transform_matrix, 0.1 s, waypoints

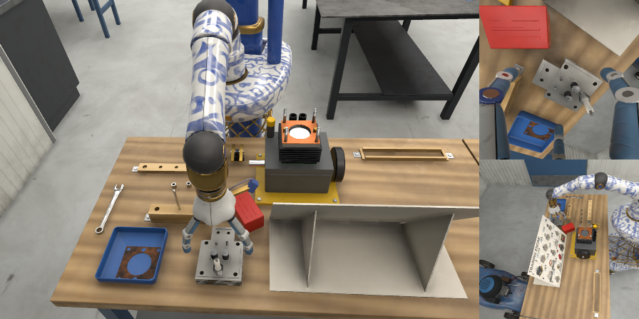R 658 165 825, 0 1 -100, 98 21 0, 140, tips 0 -78 147, 68 39 147, -68 39 146. Base. Camera 1024 341 1450, -68 -22 -70, -26 96 -4
matrix: -0.206 0.979 -0.003 0.658 0.979 0.206 0.013 0.165 0.013 0.000 -1.000 0.825; gripper: 0.140; thumb: 0.000 -0.078 0.147; index: 0.068 0.039 0.147; middle: -0.068 0.039 0.146
base: 0.000 0.000 0.000

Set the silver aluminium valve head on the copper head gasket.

matrix: -0.206 0.979 0.002 0.659 0.978 0.206 0.013 0.165 0.013 0.005 -1.000 0.805; gripper: 0.139; thumb: 0.000 -0.078 0.146; index: 0.067 0.039 0.146
